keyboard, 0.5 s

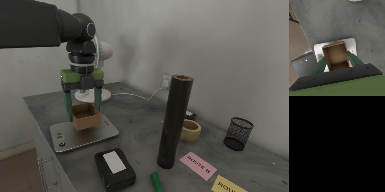R -169 263 446, -1 100 0, 78 0 62, 76. Camera 327, 4 38 93, 99 -11 0

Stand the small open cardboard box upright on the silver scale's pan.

> d9 s4 e1 x4
